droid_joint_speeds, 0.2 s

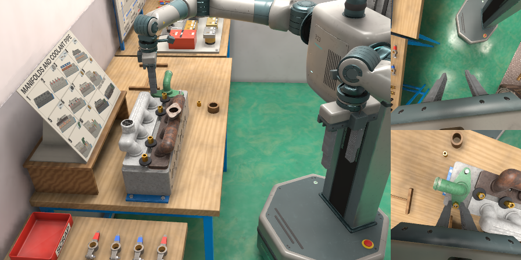R joints 91 50 -86 91 -90 95 -122, 647 -353 146, 0 0 -100, 29 96 0, 25. L joints 140 80 -110 134 -63 105 -34, 354 403 289, 0 0 -100, -100 2 0, 58. Torso joints 618. Base. Camera 912 1019 970, -24 -76 -60, -94 33 -4

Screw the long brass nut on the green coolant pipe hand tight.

[-0.02, -0.02, 0.04, -0.01, -0.01, 0.05, -2.00, 1.00, 0.00, 0.00, 0.00, 0.00, 0.00, 0.00, 0.00, 0.55, 0.000, 0.000, 0.000, 0.00]
